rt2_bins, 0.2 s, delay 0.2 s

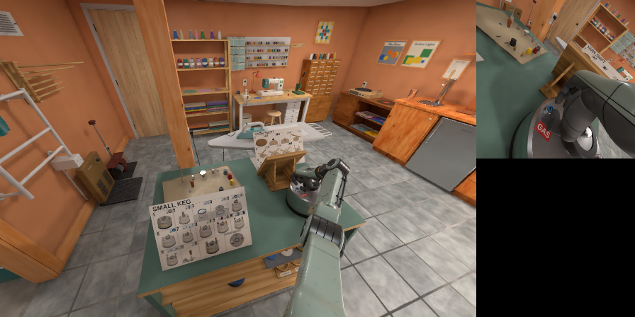R 712 430 166, 0 5 -100, 4 100 5, 6, tips 22 38 129, 24 75 130, 8 52 90, -13 49 79. Base. Head 57 36. Camera 78 74 830, 44 68 -59, 84 -54 0

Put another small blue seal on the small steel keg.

0 128 128 147 128 128 128 247 128 129 128 128 127 127 128 128 127 128 128 127 128 128 128 128 128
